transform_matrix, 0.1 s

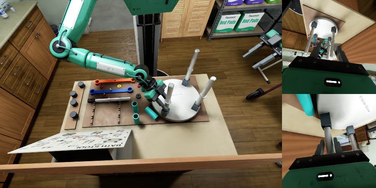R 587 18 140, 48 55 -68, -75 66 0, 32. L 507 390 315, 9 -64 -76, 99 14 0, 56. Base. Camera 916 -107 766, -54 0 -84, 8 100 -5
right matrix: -0.450 -0.754 0.477 0.587 -0.513 0.656 0.554 0.018 -0.731 0.005 -0.682 0.140; gripper: 0.032
left matrix: -0.104 0.991 0.088 0.507 0.758 0.136 -0.638 0.390 -0.644 0.000 -0.765 0.315; gripper: 0.056
base: 0.000 0.000 0.000

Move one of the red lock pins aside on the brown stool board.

right matrix: -0.446 -0.756 0.479 0.581 -0.514 0.654 0.555 0.010 -0.733 0.002 -0.680 0.149; gripper: 0.037
left matrix: -0.103 0.991 0.088 0.507 0.758 0.136 -0.638 0.390 -0.644 0.000 -0.765 0.314
